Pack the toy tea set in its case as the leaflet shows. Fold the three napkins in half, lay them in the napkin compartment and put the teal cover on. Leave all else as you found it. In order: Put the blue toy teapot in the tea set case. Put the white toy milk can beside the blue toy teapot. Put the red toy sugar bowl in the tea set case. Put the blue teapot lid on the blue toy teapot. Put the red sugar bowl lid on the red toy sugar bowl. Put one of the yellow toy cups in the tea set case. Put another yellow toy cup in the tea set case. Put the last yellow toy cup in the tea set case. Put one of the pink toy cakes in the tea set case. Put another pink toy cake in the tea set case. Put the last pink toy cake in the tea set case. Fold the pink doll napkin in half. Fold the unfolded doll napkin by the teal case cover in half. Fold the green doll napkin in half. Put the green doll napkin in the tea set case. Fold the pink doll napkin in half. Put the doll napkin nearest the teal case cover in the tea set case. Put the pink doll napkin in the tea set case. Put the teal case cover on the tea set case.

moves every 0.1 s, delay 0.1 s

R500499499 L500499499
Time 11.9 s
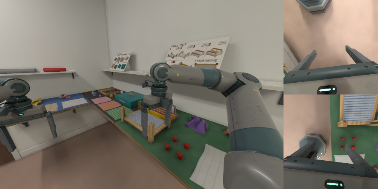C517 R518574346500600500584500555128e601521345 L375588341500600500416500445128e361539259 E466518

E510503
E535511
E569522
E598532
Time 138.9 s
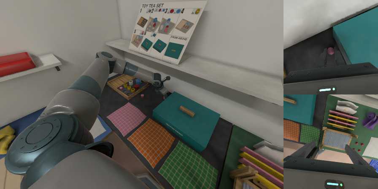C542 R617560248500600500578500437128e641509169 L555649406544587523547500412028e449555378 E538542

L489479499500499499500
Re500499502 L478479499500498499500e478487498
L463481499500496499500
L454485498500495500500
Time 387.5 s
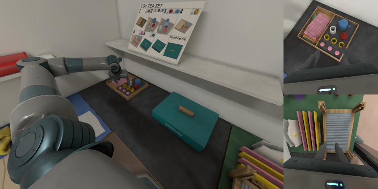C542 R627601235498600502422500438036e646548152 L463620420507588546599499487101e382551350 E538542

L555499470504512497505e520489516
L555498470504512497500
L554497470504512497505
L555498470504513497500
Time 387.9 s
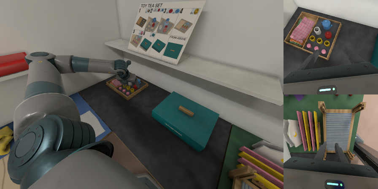C542 R627601235498600502422500438036e645548152 L482619409516585550596498472111e389547356 E538542

L554499470505513497505
L555499470505513497500e536490522
L555498469506512497506e542489523
L555498469506512498500e544490523
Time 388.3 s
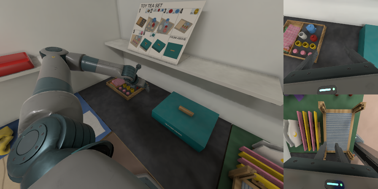C542 R627601235498600502422500438036e645548152 L502619398527582551590497457122e400545363 E538542

L554498470506512498505e547494522
L554498470506512498500e549496521
L554498470506511497500e554497519
L551500469505510498500e556499517
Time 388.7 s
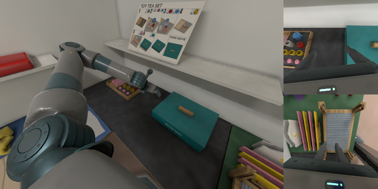C542 R627601235498600502422500438036e645548152 L522619387536577553583499444127e417542371 E538542

L549500469504508498500e555501515
L546499468503506498500e558500512
L544500467502505498500e559500509
L543500466501505498500e558501506
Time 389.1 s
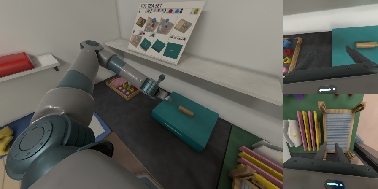C542 R627601235498600502422500438036e645548152 L539619376543573553578500437127e437541376 E538542

L543501466501505499500e557504504
L543500467501505499500e557504501
L542501467501504499500e558504498
L543500467501504498500e556503496
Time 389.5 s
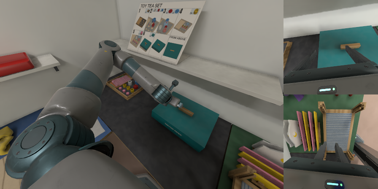C542 R627601235498600502422500438036e645548152 L557619362547572551574500432127e463542377 E538542

L541501468501504498500e554505493
L535504473e547508492
L527507480501502499500e538509492
L518508487
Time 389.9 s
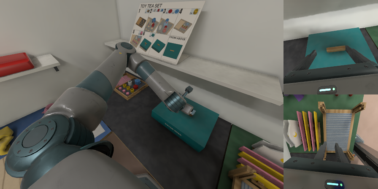C542 R627601235498600502422500438036e645548152 L569621352549571550571500430127e478543375 E538542

L512507492
hold
L502501498
hold
